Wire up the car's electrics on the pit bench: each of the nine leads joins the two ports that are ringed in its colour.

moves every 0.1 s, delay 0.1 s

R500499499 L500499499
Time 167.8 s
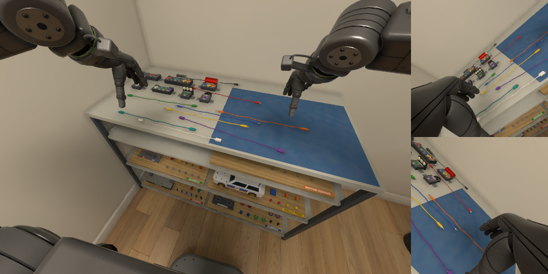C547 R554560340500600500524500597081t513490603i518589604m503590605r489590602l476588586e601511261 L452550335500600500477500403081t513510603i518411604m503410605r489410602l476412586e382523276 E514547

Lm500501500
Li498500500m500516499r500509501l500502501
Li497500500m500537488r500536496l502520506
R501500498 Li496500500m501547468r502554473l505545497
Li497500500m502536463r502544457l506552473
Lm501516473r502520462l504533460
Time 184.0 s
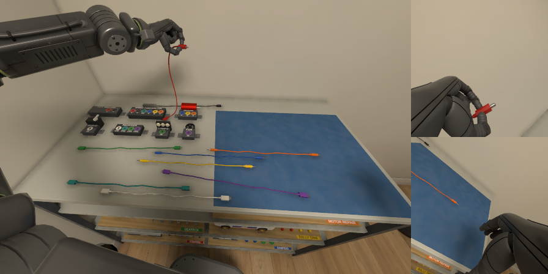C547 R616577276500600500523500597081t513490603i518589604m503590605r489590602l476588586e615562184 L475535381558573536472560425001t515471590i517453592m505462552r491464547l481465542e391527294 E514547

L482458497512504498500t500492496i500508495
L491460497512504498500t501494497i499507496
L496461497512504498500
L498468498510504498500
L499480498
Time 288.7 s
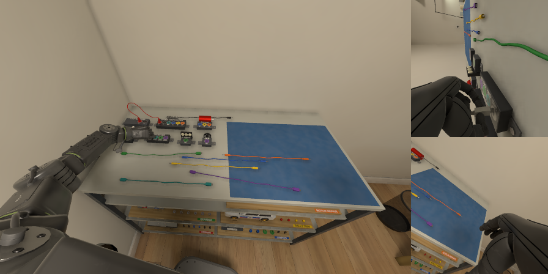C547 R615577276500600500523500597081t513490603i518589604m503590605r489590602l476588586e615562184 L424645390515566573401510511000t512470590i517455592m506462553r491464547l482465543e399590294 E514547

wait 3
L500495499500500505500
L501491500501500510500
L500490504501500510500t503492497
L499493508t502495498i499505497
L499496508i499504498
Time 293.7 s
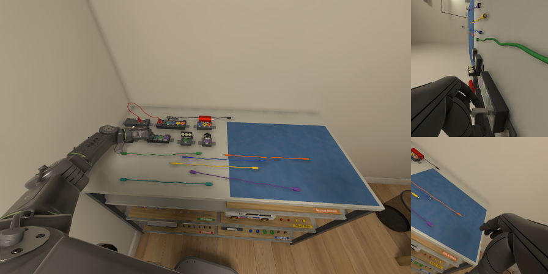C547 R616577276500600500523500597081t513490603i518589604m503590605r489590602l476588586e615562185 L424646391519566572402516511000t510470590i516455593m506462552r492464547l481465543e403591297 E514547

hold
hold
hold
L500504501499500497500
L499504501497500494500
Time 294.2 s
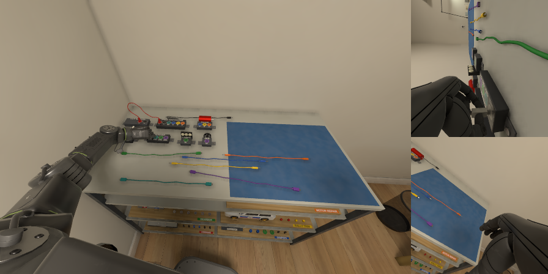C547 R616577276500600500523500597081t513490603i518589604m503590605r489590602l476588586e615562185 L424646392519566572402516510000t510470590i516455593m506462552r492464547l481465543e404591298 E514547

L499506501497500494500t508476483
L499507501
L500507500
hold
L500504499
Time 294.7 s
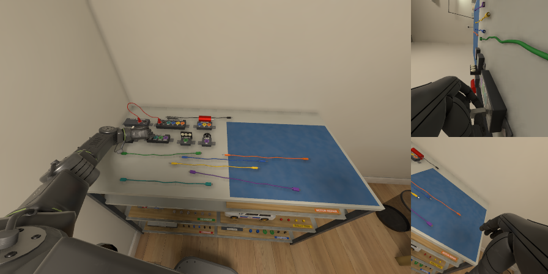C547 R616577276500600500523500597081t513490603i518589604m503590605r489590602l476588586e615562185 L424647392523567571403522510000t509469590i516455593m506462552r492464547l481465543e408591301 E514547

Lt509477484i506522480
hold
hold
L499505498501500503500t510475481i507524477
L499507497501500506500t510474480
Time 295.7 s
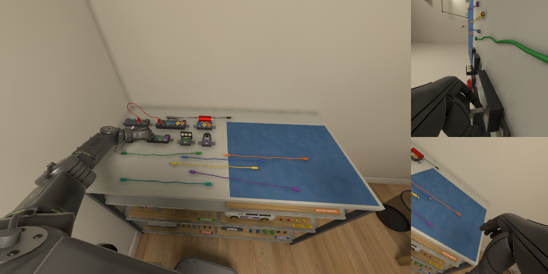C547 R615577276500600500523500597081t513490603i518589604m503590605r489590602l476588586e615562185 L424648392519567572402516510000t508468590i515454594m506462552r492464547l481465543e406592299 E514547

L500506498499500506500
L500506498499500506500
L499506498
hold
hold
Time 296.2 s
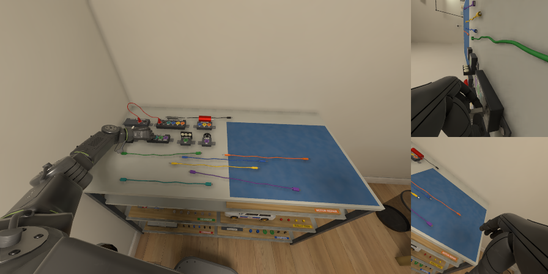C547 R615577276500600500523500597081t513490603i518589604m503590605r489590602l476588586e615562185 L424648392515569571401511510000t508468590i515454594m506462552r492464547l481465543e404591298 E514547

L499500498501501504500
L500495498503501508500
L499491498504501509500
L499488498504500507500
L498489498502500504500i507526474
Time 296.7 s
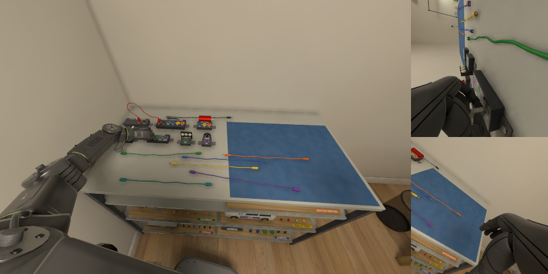C547 R615577276500600500523500597081t513490603i518589604m503590605r489590602l476588586e615562184 L424646391509567573401502511000t510468590i515453594m506462552r492464547l481465543e399589294 E514547

hold
Lt508479486i506524478l500500499
L500499500t508483490i505521483m500499499r500499499l500499499
Lt507488493i504517487
Li503516488
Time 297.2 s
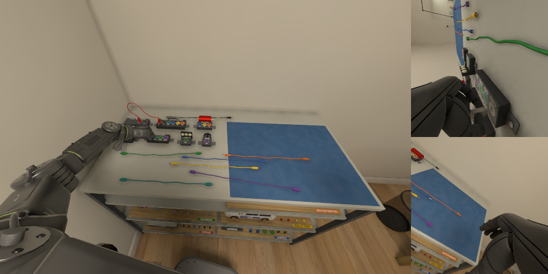C547 R616577276500600500523500597081t513490603i518589604m503590605r489590602l476588586e615562184 L424645391508567574401500511000t510469591i516454594m506462552r492463546l481465542e398589294 E514547

Lt506487493
Lm500501501r500501501
L500499498
hold
hold
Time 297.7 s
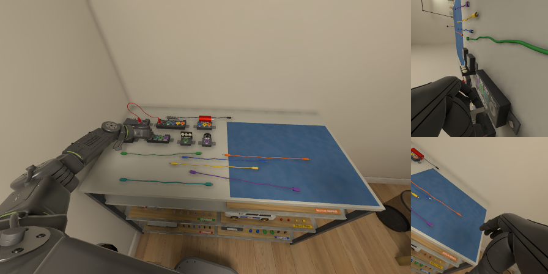C547 R616577276500600500523500597081t513490603i518589604m503590605r489590602l476588586e615562184 L424645391508567574401500511000t512470591i516454593m506462552r492464547l481464542e398589294 E514547

hold
hold
hold
L499485499t503488494i503514490l501501501
L499471499t502490495i502512492
L500461497498497499500t502491496i502511493
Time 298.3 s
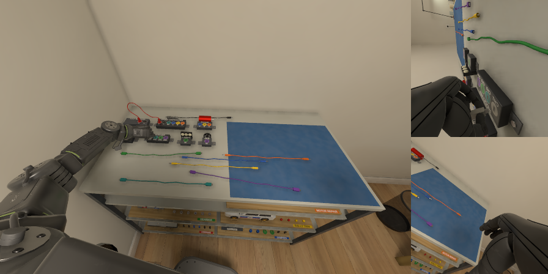C547 R615577276500600500523500597081t513490603i518589604m503590605r489590602l476588586e615562184 L424641391508567574401500511000t511470591i515454593m506462552r492464547l482465543e396587293 E514547

L502462494495493498500t502492496i502510493
L504472492490489496500t502493497i502509494
L504485490487486494500
L504494490485484493500t502494497i500507495
L504498490485483493500t502493497i500508495
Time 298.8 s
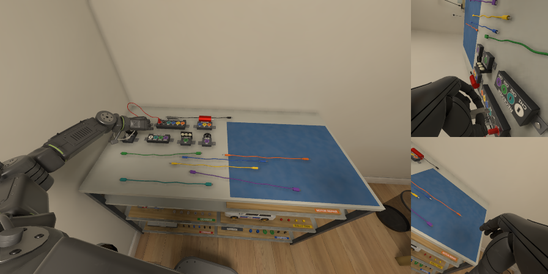C547 R616577276500600500523500597081t513490603i518589604m503590605r489590602l476588586e615562184 L425631388501577564400506494000t511470591i517455593m506462552r492464547l482465543e389579290 E514547

L505498489485482494500t502492496i500509494
L505498489485482494500
L505498489485482494500t502491496
L504499489485482493500t503490495
L504499489484482493500t504490495
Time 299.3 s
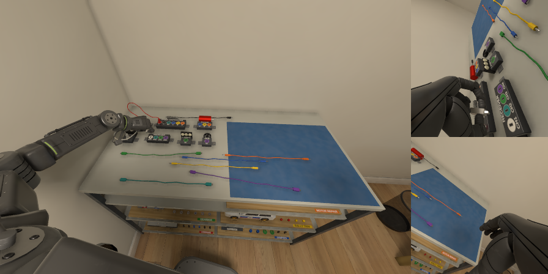C547 R616577276500600500523500597081t513490603i518589604m503590605r489590602l476588586e615562184 L427631382494590543407511464000t510469591i521457592m506462552r492464547l482465543e386574289 E514547

L504498490484482493500t505490495
L504498490484482494500e499489503
L504499489485482494500
L503499489485482494500
L503499489485483493500
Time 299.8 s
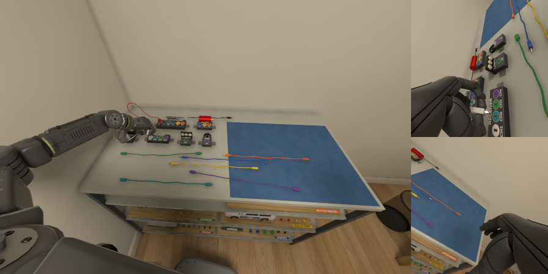C547 R616577276500600500523500597081t513490603i518589604m503590605r489590602l476588586e615562184 L428632378494597522419508441000t510469591i522457592m506462552r492464547l482465543e385570290 E514547

L503499490484482493500
L503500490484482494500t506493496i496506496
L503501490484482494500t506495497i495504497
L503502490485482494500m500500501r500500501
L503503489485482494500m500500502l500500501
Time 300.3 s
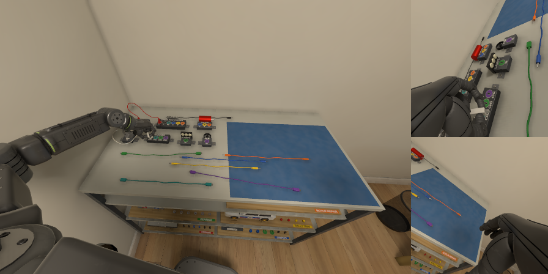C547 R616577276500600500523500597081t513490603i518589604m503590605r489590602l476588586e615562184 L430632373500600498438499421000t512470591i517454593m506462553r492464547l482465543e386569291 E514547

L503503489485482494500i500506497
L503503489485483494500
L502504490485483494500
L502504490485482493500
L502504489485482494500t501494497
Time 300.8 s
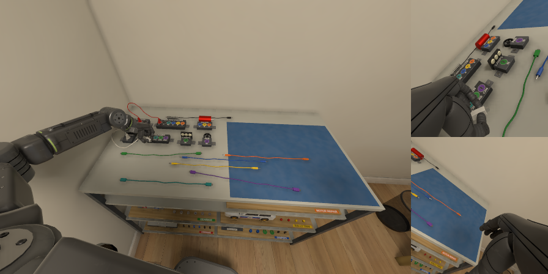C547 R616577276500600500523500597081t513490603i518589604m503590605r489590602l476588586e615562184 L431634368513597478460484410000t514470591i515454593m506462554r492464548l482465544e386569291 E514547

L503504489485482494500
L503504489484483494500
L502505489484483493500
L502505489485483494500
L502505489485482494500
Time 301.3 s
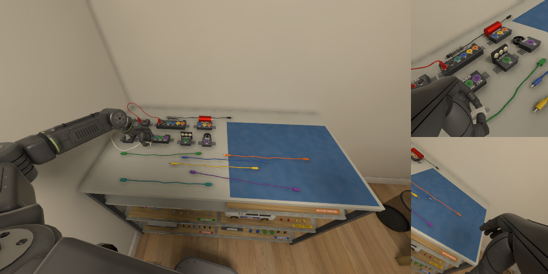C547 R616577276500600500523500597081t513490603i518589604m503590605r489590602l476588586e615562184 L433636363531587461483464408000t513470591i515454593m506462554r492464548l482465544e387570292 E514547

L502505488485482494500
L502505488485482494500
L501506488485483494500
L501511489486484494500e501502501
L501519490488486495500e503505503
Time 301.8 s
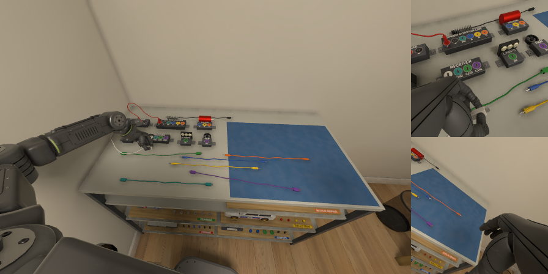C547 R616577276500600500523500597081t513490603i518589604m503590605r489590602l476588586e615562184 L434638359548575454501447415000t513470591i515454593m506462554r492464548l482465544e387571292 E514547

L501529494492491497500
L501535497
L500534498t500494498
L499528498t500494497i501507496
L499517499t500493497
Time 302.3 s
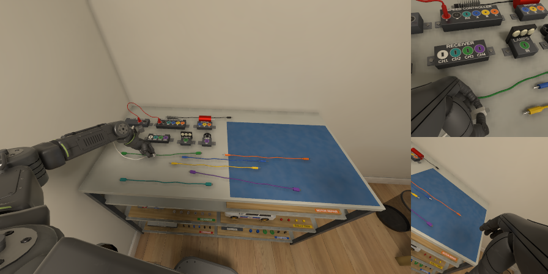C547 R615576276500600500523500597081t513490603i518589604m503590605r489590602l476588586e615562184 L435651357554570453506441419000t512470591i515454593m506462554r492464548l482465544e390576293 E514547

Lt501494497
Lt503494498
Lt504492497i502507496
Li502508495m500500499r500500499
Lt503490496i502508495l500500499
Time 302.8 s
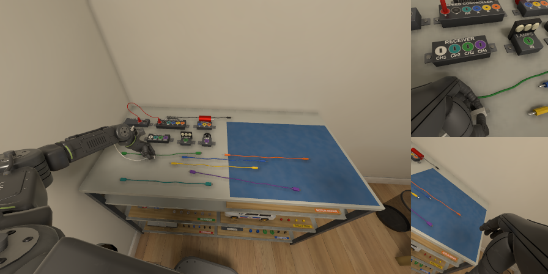C547 R616577276500600500523500597081t513490603i518589604m503590605r489590602l476588586e615562185 L434652358553571453506442419000t513471591i517455593m506463554r492464548l482465544e391577294 E514547

Lt502490495i500509494
Lt502489495
hold
Li499510493
hold
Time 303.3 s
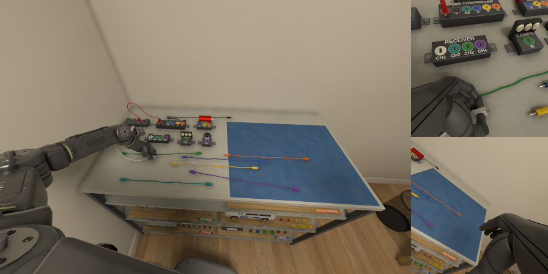C547 R615576276500600500523500597081t513490603i518589604m503590605r489590602l476588586e615562185 L435652358553571453506442419000t513470591i518455593m506463553r492464547l481465543e391577294 E514547

L499500499500500500500
L499500499
hold
hold
hold
Lt502494497i500504496m499500502r500501501l500500501
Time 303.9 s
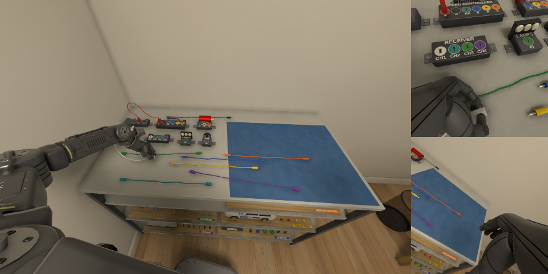C547 R615576276500600500523500597081t513490603i518589604m503590605r489590602l476588586e615562185 L435652358553571453506442419000t513471591i516455593m506463553r492464547l481465543e391577294 E514547

Lt502505499i499492499m499500505r500503503l500501502
Lt501512500i498483499m499500507r500502507l501502506
Lt500514501i497482500m500499507l501501504
Li497481501m500499507
Lt500504499i497482501m500500506r500500502l500500501
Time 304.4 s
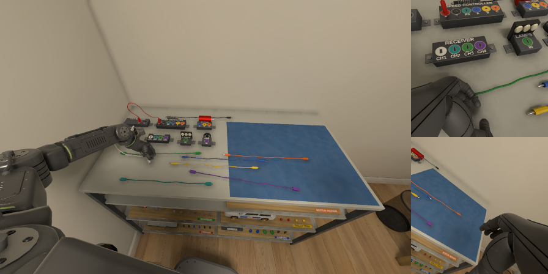C547 R615577276500600500523500597081t513490603i518589604m503590605r489590602l476588586e615562186 L435651358553571454506443418018t513484592i515445589m505463562r492466554l482467548e390577295 E514547

Lt500500499i496483501m500500505l500501502
Li496483501
Li496483502m500500501
L498505501i496483502m500500499
Li496483503m500500497
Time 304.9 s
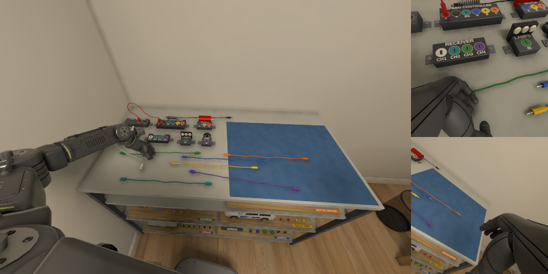C547 R615577276500600500523500597081t513490603i518589604m503590605r489590602l476588586e615562186 L435651358553571455506443418019t513484591i514441589m505463565r492467555l482468550e390576295 E514547

L498505501i496483503
L498499499501500501500i496483503
L498493497506500503500i496483502
L497491494512501505500
L498490492517502506500i497492501
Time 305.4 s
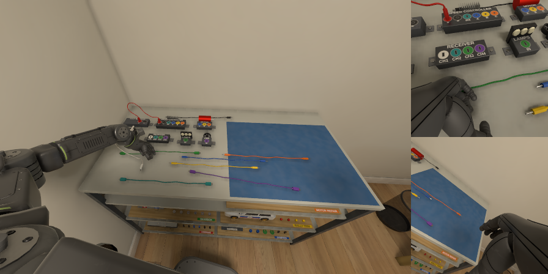C547 R616576276500600500523500597081t513490603i518589604m503590605r489590602l476588586e615562184 L434649356550578461508451413028t513484591i512424592m505463563r492467555l482468550e387574290 E514547

L498490490521502507500i499501501
L499489489522502507500i501511500
L499490489523502507500i502513499
L499491490522502507500i501510498
L499492490523503507500i501505499
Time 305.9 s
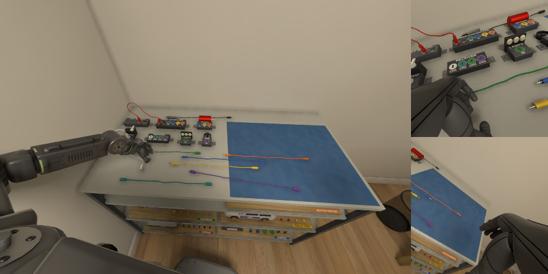C547 R616576276500600500523500597081t513490603i518589604m503590605r489590602l476588586e615562185 L433646354540590485509480403022t513484591i513435592m505463563r492467555l482468550e380568282 E514547

L500493491521503507500
L500494493515502505500
L500496496508501502500
hold
L500500499501500500500
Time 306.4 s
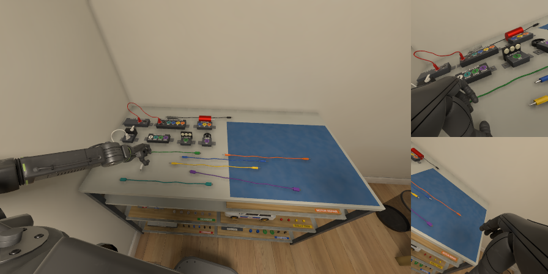C547 R616576276500600500523500597081t513490603i518589604m503590605r489590602l476588586e615562185 L433644352534594502507500400021t513484591i514437592m505463563r492467555l482468550e378566278 E514547

hold
hold
hold
L497487499
L494475500
L488465507500501500500
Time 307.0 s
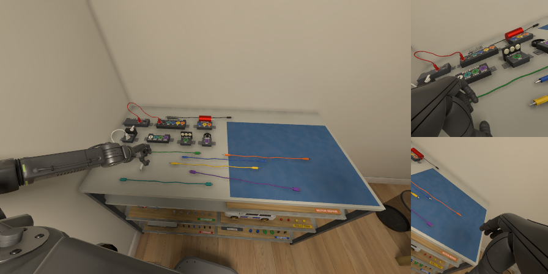C547 R616576276500600500523500597081t513490603i518589604m503590605r489590602l476588586e615562185 L433642352534594502508500400021t513484591i514437592m505463563r492467555l482468550e377564277 E514547

L482464515500502500500
L476475530500503500500
L472488541500504500500
L470499549500505500500
L471504550501505500500
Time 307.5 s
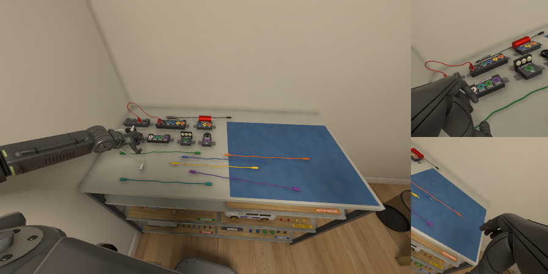C547 R616576276500600500523500597081t513490603i518589604m503590605r489590602l476588586e615562185 L423632365534594500503499400021t513484591i514437592m505463563r492467555l482468550e378563279 E514547

L476513543501504500500
L482522532501503500500
L490529518
L496531508
L500524501
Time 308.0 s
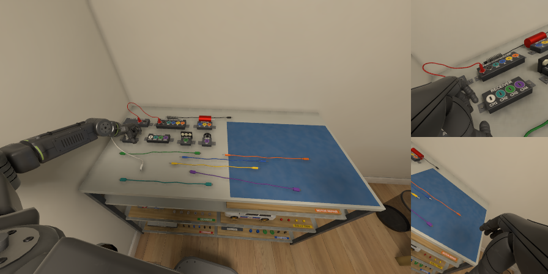C547 R616576276500600500523500597081t513490603i518589604m503590605r489590602l476588586e615562184 L416640378535594499498500400021t513484591i514437592m505463563r492467555l482468550e385572288 E514547

hold
hold
hold
hold
L497487499i500503500
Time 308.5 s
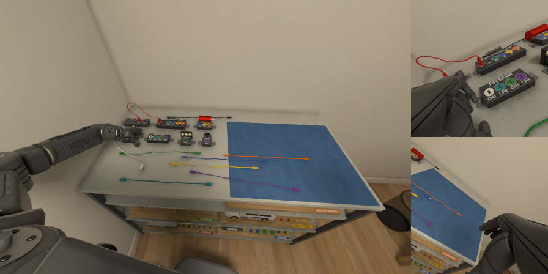C547 R616576276500600500523500597081t513490603i518589604m503590605r489590602l476588586e615562184 L416644378534594500499500400021t513484591i514437592m505463563r492467555l482468550e386573288 E514547

L496473499t500498500i500505500
L498457496500501501500i501505500
L505448491t501496500i501504500
L517446486501502503500t501496500i500502500
L528448481501503504500
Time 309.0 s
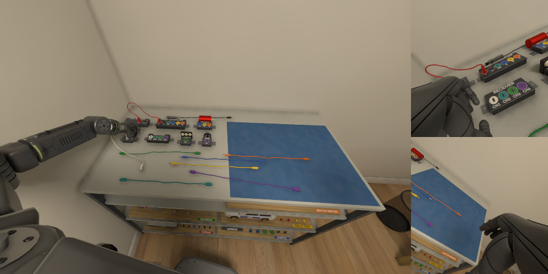C547 R616576276500600500523500597081t513490603i518589604m503590605r489590602l476588586e615562184 L416630377533594499498500400015t514481591i515443592m505463563r492467555l482468550e381565284 E514547

L537451477500503504500t500501499i500502499
L540452476500503504500t500498499i501504499m500500498r500500499
L540452476500503504500t500501500i500501500m500500499r500500501
L540453476500504505500t500497499i500502499r500499500
L540453476500504505500t500499501i499498501m500500501r500500501
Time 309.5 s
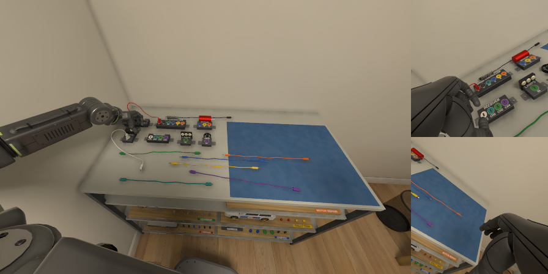C547 R616576276500600500523500597081t513490603i518589604m503590605r489590602l476588586e615562185 L432608367526597499494501400012t514478590i515446591m505463562r492466555l482468550e378559281 E514547

L540453476500504505500e502491507
L539454476500503504500
L537456477500503504500i500499500
L533461479500503504500
L528467483500503503500
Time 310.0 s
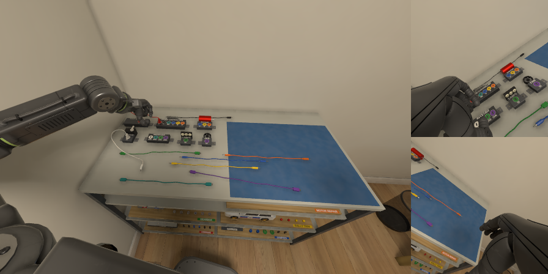C547 R616577276500600500523500597081t513490603i518589604m503590605r489590602l476588586e615562185 L447591358520598499490501401011t514477591i514444592m505463562r492467556l482468550e380556285 E514547

L518478489500502502500
hold
hold
L500499498
hold
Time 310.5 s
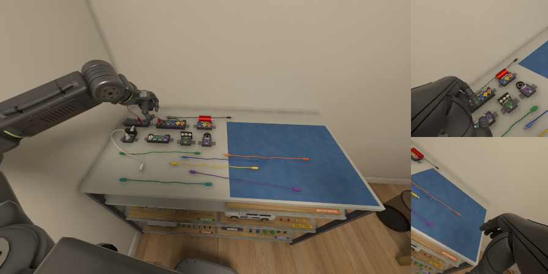C547 R616577276500600500523500597081t513490603i518589604m503590605r489590602l476588586e615562184 L453584355517598499487501401011t514477591i514444592m505463562r492467556l482468550e382556288 E514547

hold
B503501495
B510502482
B519505464
B528506449
B533507440
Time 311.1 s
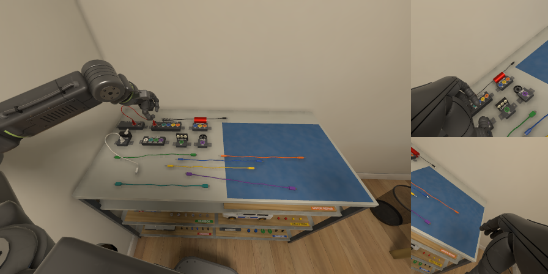C547 R616576276500600500523500597081t513490603i518589604m503590605r489590602l476588586e615562185 L453583355517598499487501401011t514477591i514444592m505463562r492467556l482468550e384556294 E514547

B534507439
B530507446
B522505460
B511503478
hold
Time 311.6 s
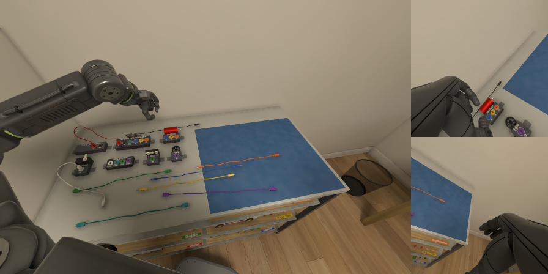C547 R615577275500600500523500597081t513490603i518589604m503590605r489590602l476588586e615562182 L453584354517598498487500401011t514477591i514444592m505463562r492467556l482468550e381556286 E514547

hold
hold
hold
hold
hold
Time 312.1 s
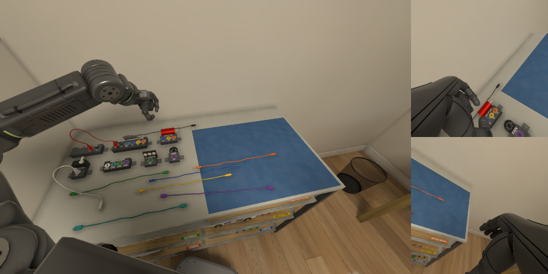C547 R616577276500600500523500597081t513490603i518589604m503590605r489590602l476588586e615562185 L453584355517598498487501401011t514477591i514444592m505463562r492467556l482468550e382556288 E514547

hold
hold
L499499498
hold
hold
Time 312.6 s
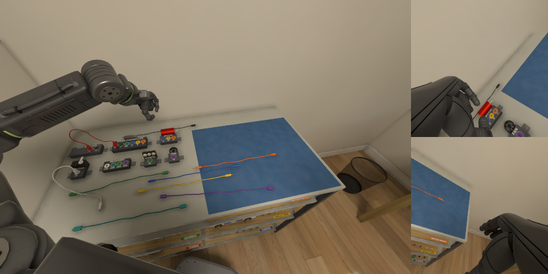C547 R616576276500600500523500597081t513490603i518589604m503590605r489590602l476588586e615562185 L453584355517598499487501401011t514477591i514444592m505463562r492467556l482468550e382556289 E514547

hold
hold
R499503498e500504500 L499503498e500504500
R499511498e500511500 L499510498e500512500
R499520499e500520500 L499520499e500520500
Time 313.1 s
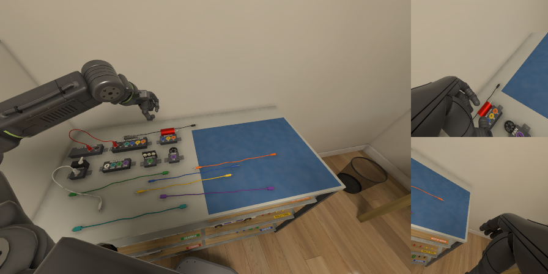C547 R615577276500600500523500597081t513490603i518589604m503590605r489590602l476588586e615563184 L453584355517598499487501401011t514477591i514444592m505463562r492467556l482468550e382557288 E514547

R500527499e499524499 L500528500e500525500
R500529500e499525499 L500529500e500525500
R500528499e499524498 L500528499e500524500
R499526499e500525500 L500525498e500525500
R499524498e500525500 L499524498e500526500
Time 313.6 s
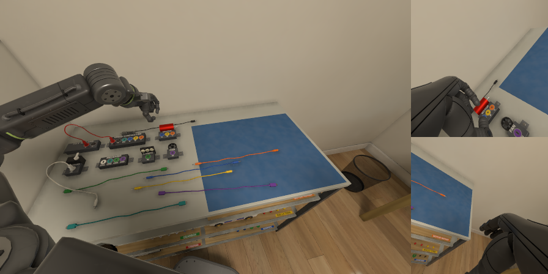C547 R616579276500600500523500597081t513490603i518589604m503590605r489590602l476588586e615562184 L453586355517598499487501401011t514477591i514444592m505463562r492467556l482468550e382556288 E514547

R499524499e500525501 L499524499e500526500
R499521499e500522501 L500521499e500522500
R500519499e500520500 L500519499e500520501
R500520499e500520500 L500520499e500521501
R500521499e500521500 L499521499e500522501
